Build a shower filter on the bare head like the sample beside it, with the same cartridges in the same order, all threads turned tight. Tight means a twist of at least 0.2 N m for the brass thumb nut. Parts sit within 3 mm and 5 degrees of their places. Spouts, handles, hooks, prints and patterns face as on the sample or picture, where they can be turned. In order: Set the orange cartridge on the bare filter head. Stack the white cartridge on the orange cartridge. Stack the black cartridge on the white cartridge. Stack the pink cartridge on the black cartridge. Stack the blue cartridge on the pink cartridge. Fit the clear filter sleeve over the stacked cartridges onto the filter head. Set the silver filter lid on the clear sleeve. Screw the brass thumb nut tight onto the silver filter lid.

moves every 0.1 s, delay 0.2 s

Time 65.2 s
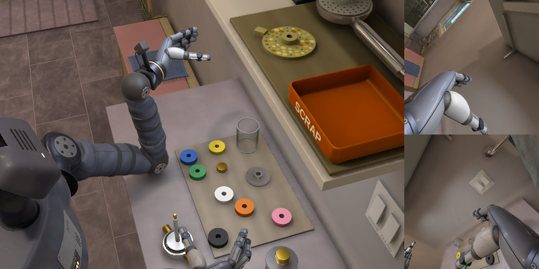C545 R503697378501514599599512498096t515488623i521606624m504606625r487607622l472604602e476761297 L498686518596503528528505404096t515512623i521394624m504394625r487393622l472396602e460767488

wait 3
Re497500500 Le497501498
hold
Re494500499 Le494501497
R500501500e492500499 Le493501496
Re490500498 Le491501495
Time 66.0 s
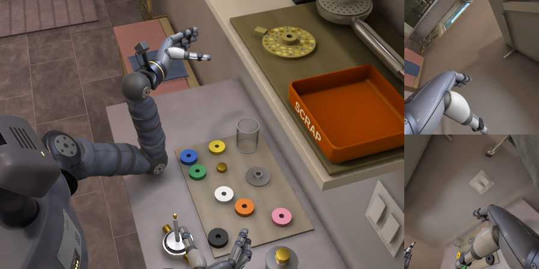C545 R503697378501514599599512498096t515488623i521606624m504606625r487607622l472604602e475761297 L498686518596503528528505404096t515512623i521394624m504394625r487393622l472396602e460767488

Re490500499 L499501500e491502495
Re489499499 L500501500e490501494
Re487499499 Le488501493
Re485498499 Le486500493
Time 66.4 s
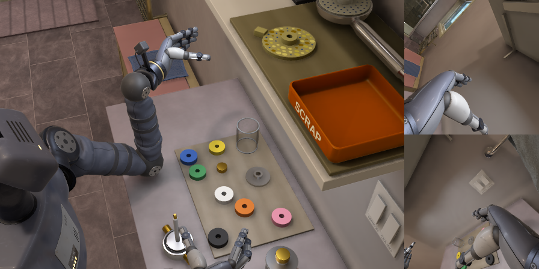C545 R503697378501514599599512498096t515488623i521606624m504606625r487607622l472604602e471761297 L498686518596503528528505404096t515512623i521394624m504394625r487393622l472396602e456767486

R499501500e484498499 Le485500492
Re483498499 Le484500490
Re481497499 Le483499489
Re480495499 Le481498489
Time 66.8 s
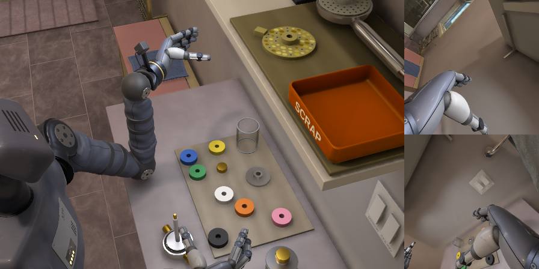C545 R503697378501514599599512498096t515488623i521606624m504606625r487607622l472604602e465760296 L498686518596503528528505404096t515512623i521394624m504394625r487393622l472396602e450767483

Re479495499 Le479497488
Re478494500 Le479496487
Re478493500 Le478495487
Re478492500 L500501500e478494487
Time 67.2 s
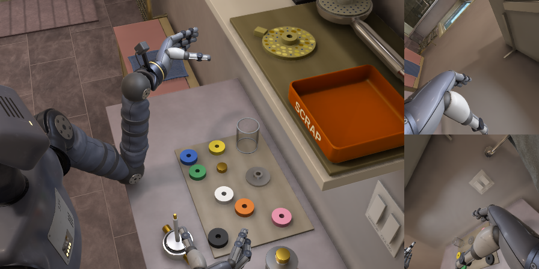C545 R503697378500514599599512498096t515488623i521606624m504606625r487607622l472604602e457758296 L498686518596503528528505404096t515512623i521394624m504394625r487393622l472396602e442766478

Re478491500 Le479493486
Re478490500 Le479492486
Re478489500 Le479490486
Re478488500 Le479489486
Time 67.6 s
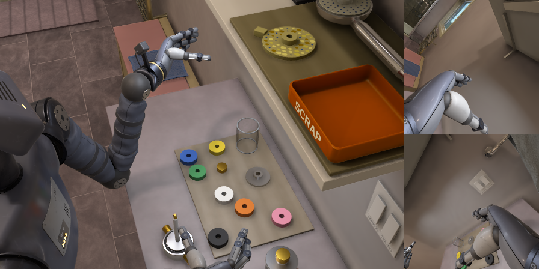C545 R503697378500514599599512498096t515488623i521606624m504606625r487607622l472604602e447755296 L498687518596503528528505404096t515512623i521394624m504394625r487393622l472396602e432763472

Re479487500 Le479488486
Re479486500 Le480487486
Re480485501 Le481486486
Re480485501 Le481485486
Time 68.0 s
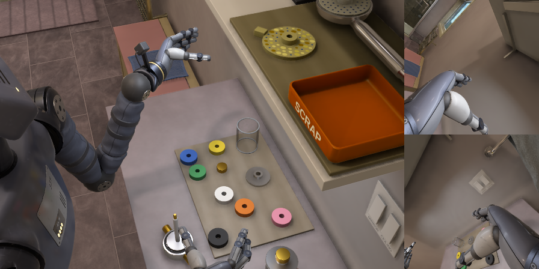C545 R503697378501514599599512498096t515488623i521606624m504606625r487607622l472604602e437749296 L498687518596503528528505404096t515512623i521394624m504394625r487393622l472396602e423758466

Re481484500 Le482484486
Re482483500 Le483484486
R500499500e483483500 Le484483486
Re484482500 L500499500e485482486
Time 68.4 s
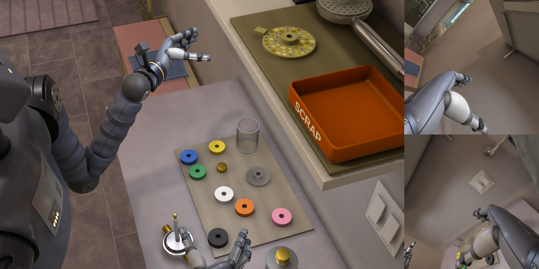C545 R503697378501514599599512498096t515488623i521606624m504606625r487607622l472604602e428742297 L498687518596503528528505404096t515512623i521394624m504394625r487393622l472396602e415751460

Re484481500 Le485481486
Re484480500 Le486480486
Re486480499 Le487481487
Re489483499 Le490484489
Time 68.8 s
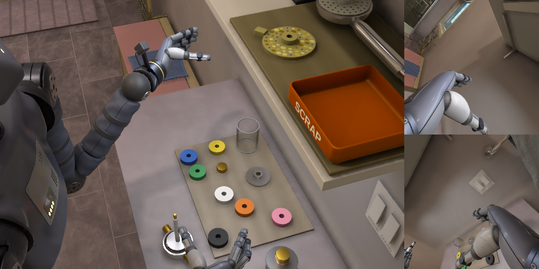C545 R503697378500514599599512498096t515488623i521606624m504606625r487607622l472604602e421734297 L498686518596503528528505404096t515512623i521394624m504394625r487393622l472396602e408743454

Re491486499 Le493487491
Re493488500 L500500500e494488492
Re494490500 Le496490493
R500499500e496491500 Le497491494
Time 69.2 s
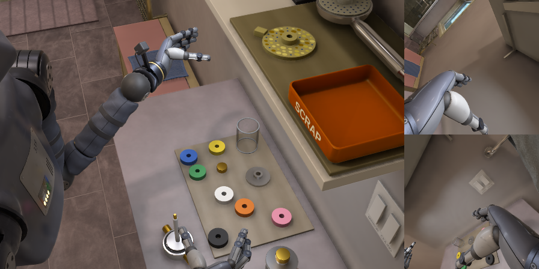C545 R503697378500514599599512498096t515488623i521606624m504606625r487607622l472604602e416726296 L498686518596503528528505404096t515512623i521394624m504394625r487393622l472396602e403736449

Re496493500
L500499500
Re498496499 Le499496498
L500499500
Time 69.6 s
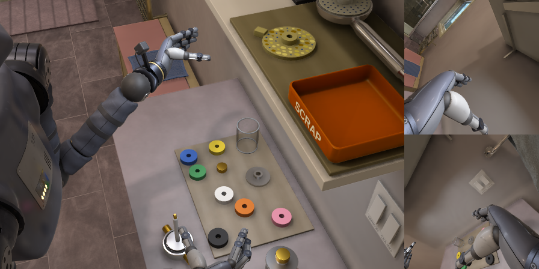C545 R503697378500514599599512498096t515488623i521606624m504606625r487607622l472604602e414722297 L498686518596503528528505404096t515512623i521394624m504394625r487393622l472396602e401732447

hold
hold
hold
hold
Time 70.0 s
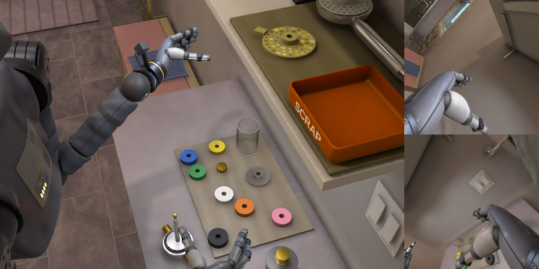C545 R503697378500514599599512498096t515488623i521606624m504606625r487607622l472604602e413721296 L498686517596503528528505404096t515512623i521394624m504394625r487393622l472396602e401731446

L503501499500501501500
L510505495500504503500
L518511491500507506500e502499506
L526518486500511508500e503499508
L533523480500515511500e503500513
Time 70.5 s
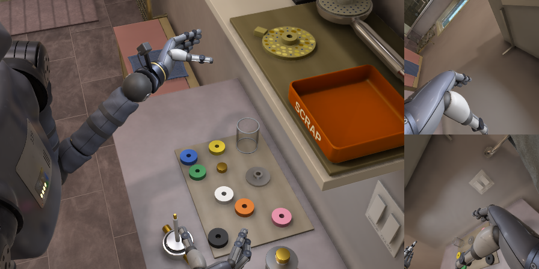C545 R503697378500514599599512498096t515488623i521606624m504606625r487607622l472604602e413721296 L501688516597506524524506403096t515512623i521394624m504394625r487393622l472396602e401731447

L537529474501518513500e504500517
L539533469503522515500e504499520
L539538463504525516500e505498523
L536541458505527517500e505497526
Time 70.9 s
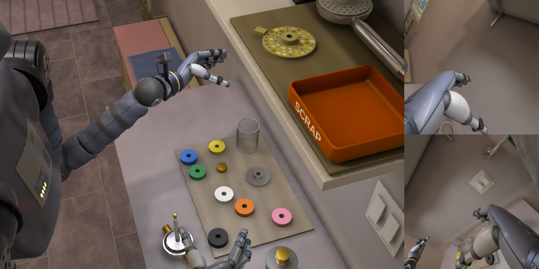C545 R503697378500514599599512498096t515488623i521606624m504606625r487607622l472604602e413721296 L516700505597523501498509400096t515512623i521394624m504394625r487393622l472396602e403731452

L530544455506528517500e505496527
L523547454507529517500e505495528
L516547456507530516500e506494528
L508547459507530514500e506492528
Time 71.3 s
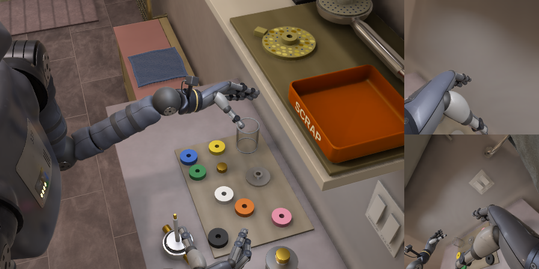C545 R503697378500514599599512498096t515488623i521606624m504606625r487607622l472604602e413721296 L530720485581548466456512411096t515512623i521394624m504394625r487393622l472396602e405729462

L501545464507529512500e505491527
L496542470506527510500e505491526
L491538476505524509500e505491524
L488533483504522507500e504491521
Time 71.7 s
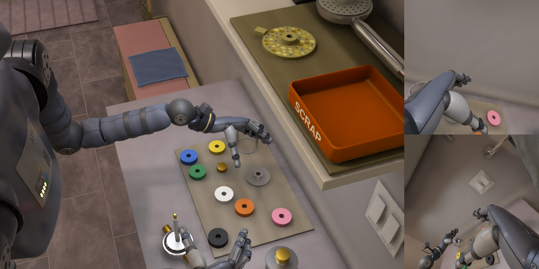C545 R503697378500514599599512498096t515488623i521606624m504606625r487607622l472604602e413721296 L531741466549566444421508440096t515512623i521394624m504394625r487393622l472396602e408726474

L488528488504519505500e504492519
L488524492503515504500e504492516
L490519496502512503500
L492513498501509502500
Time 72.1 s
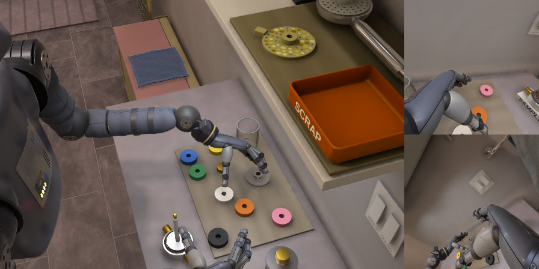C545 R503697378500514599599512498096t515488623i521606624m504606625r487607622l472604602e413721296 L525755459524574437405503468096t515512623i521394624m504394625r487393622l472396602e410723483

L494509499501505502500
L497505500501503501500
L499501500500501500500
hold
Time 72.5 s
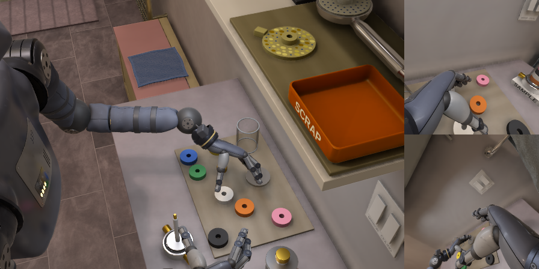C545 R503697378500514599599512498096t515488623i521606624m504606625r487607622l472604602e413721296 L522761458514576436402500479096t515512623i521394624m504394625r487393622l472396602e411720487

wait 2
Lm500503500
Li498500500m500520498r500513502l500503502
Li496500500m500547483r500540494l502524507
Li495500500m502555459r502561468l506556494
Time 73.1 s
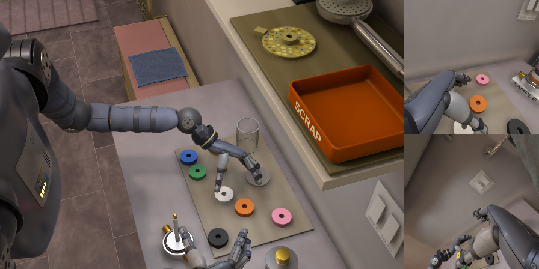C545 R503697378500514599599512498096t515488623i521606624m504606625r487607622l472604602e413721296 L522761458514576436402500479096t515512623i521394624m504396625r487394622l472396602e411720487

Lm503538455r503549450l507560465
Li498500500m502514469r502522455l504536454
Ll501507468
Lm500500496r500500492l500499486
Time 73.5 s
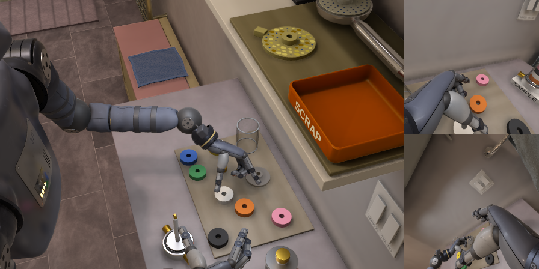C545 R503697378500514599599512498096t515488623i521606624m504606625r487607622l472604602e413721296 L522761458514576436402500479071t515512623i516396624m506456582r490459582l479460583e411720487

Lt500499500i500502500r500500497l501499495
L502504498t500490501i500510501
L505511495t500486501i500513501
L508518492t500492501i500508501
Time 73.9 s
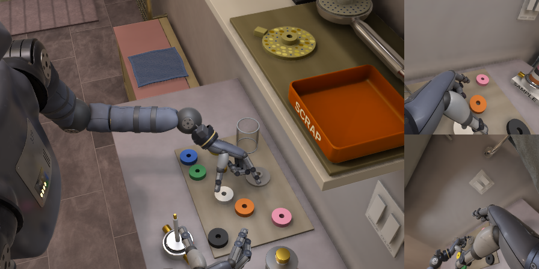C545 R503697378500514599599512498096t515488623i521606624m504606625r487607622l472604602e413721296 L522761458514576436402500479069t515511623i515397624m506456575r490460567l479461560e411720487

L510523490t500494500i500505500
L509524491t500493501i500508501m500500499r500500499l500500499
L506523493t500499500i500501500m500500499
L504519496t500499500i499500500m500501500
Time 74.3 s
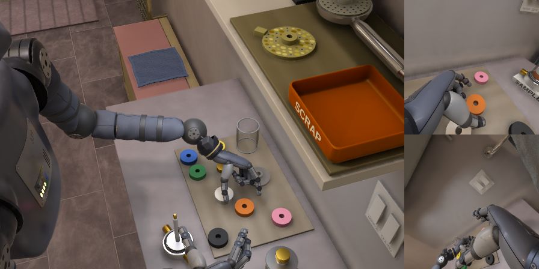C545 R503697378500514599599512498096t515488623i521606624m504606625r487607622l472604602e413721296 L525770454513575436402500479051t515499624i516409625m506456574r490460566l479461560e415722484

L501516499m500500501
L500513500r500500501
L500510500
L500506500i500499500
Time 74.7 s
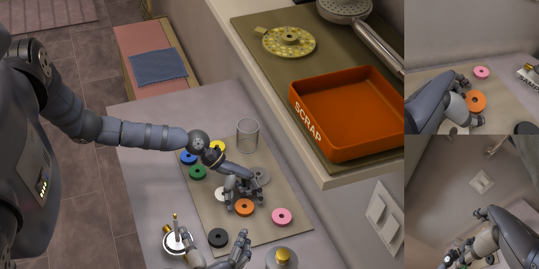C545 R503697378500514599599512498096t515488623i521606624m504606625r487607622l472604602e413721296 L527778453514575436402500479048t515496625i515410625m506457574r490460565l479461559e419723480

L499506499
Lt498499500
Lt497498500i499497500
Li499500500
L499503499t498489500i499509500
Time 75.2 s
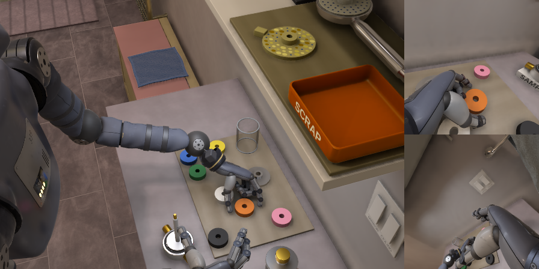C545 R503697378500514599599512498096t515488623i521606624m504606625r487607622l472604602e413721296 L527779453514575436402501479049t517498624i516412626m506456575r490460566l479461559e420723479

L499498499t498488500i499510500
L499497500t499488500
Lt499500500i500500499
L499492500t500494499i501506499m500500498r500500499l500500499
L499483500t500488499i501512499m500500497r500500497l500500497
